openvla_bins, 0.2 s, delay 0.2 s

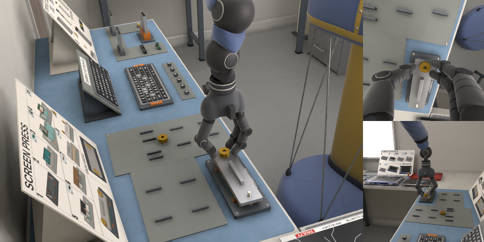R 107 70 1012, 7 82 58, 92 -28 29, 30, tips 0 -27 176, 15 26 178, -15 25 178. Camera 703, -7 -82 -57

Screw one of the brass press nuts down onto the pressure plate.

128 128 128 128 128 128 50 128 128 128 128 128 128 128 128 128
